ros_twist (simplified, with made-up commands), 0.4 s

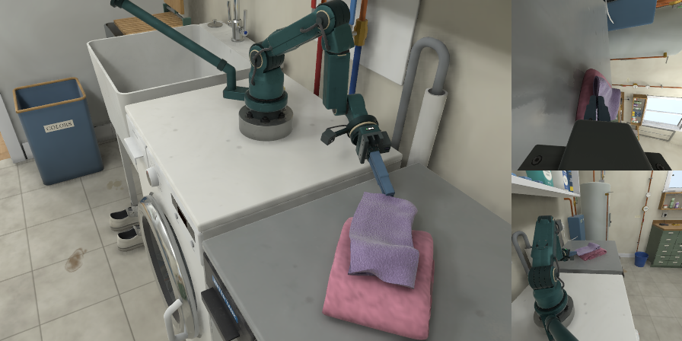R 286 330 69, 84 43 -34, 36 2 93, 2. Camera 990 275 595, -77 -24 -59, -29 96 0

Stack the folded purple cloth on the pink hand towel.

twist: {linear: {x: 0.026, y: -0.001, z: 0.008}, angular: {x: 0.02, y: -0.10, z: 0.02}}
gripper: {position: 0.000}
